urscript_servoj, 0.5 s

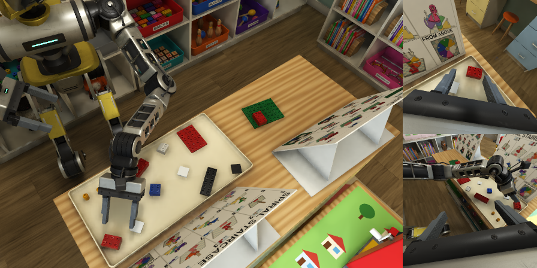R joints 56 33 -25 134 -98 88 -1, 362 -43 239, 31 76 -57, 95 -25 19, 110. L joints 63 14 -50 72 -133 62 7, 658 22 81, 60 -42 -68, -57 -82 0, 62. Torso joints 268. Camera 973 78 902, -48 27 -83, 44 90 4
servoj([0.9723, 0.5825, -0.4295, 2.3349, -1.7073, 1.5290, -0.0166]) # right
rq_move(0) # right
servoj([1.0944, 0.2486, -0.8657, 1.2580, -2.3204, 1.0828, 0.1252]) # left
rq_move(111) # left
set_torso([0.268])

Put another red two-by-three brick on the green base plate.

servoj([0.9708, 0.5831, -0.4280, 2.3349, -1.7062, 1.5281, -0.0180]) # right
servoj([1.0977, 0.1580, -0.8977, 1.1172, -2.3206, 0.9972, 0.0674]) # left
